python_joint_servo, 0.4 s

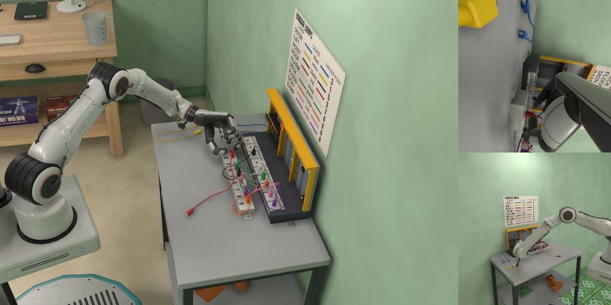R joints -33 61 74 123 -88 -87, 744 129 851, 2 -89 -46, 99 -5 15, 11, tips 24 44 155, 25 89 157, 9 62 105, -14 57 93, -31 56 84. Torso joints 510. Base. Camera 66 -1074 2033, 37 66 -65, 89 -45 4
arm.servo_j([-0.578, 1.072, 1.287, 2.144, -1.544, -1.510])
arm.gripper.move(0.011)
arm.move_thumb(0.024, 0.044, 0.155)
arm.move_index(0.025, 0.089, 0.157)
arm.move_middle(0.009, 0.062, 0.105)
arm.move_ring(-0.014, 0.057, 0.093)
arm.move_little(-0.031, 0.056, 0.084)
torso.move(0.510)
base.move(0.000, 0.000, 0.000)

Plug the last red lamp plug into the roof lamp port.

arm.servo_j([-0.652, 0.994, 1.418, 2.046, -1.556, -1.431])
arm.move_thumb(0.024, 0.043, 0.155)
arm.move_index(0.024, 0.089, 0.157)
arm.move_little(-0.030, 0.055, 0.085)
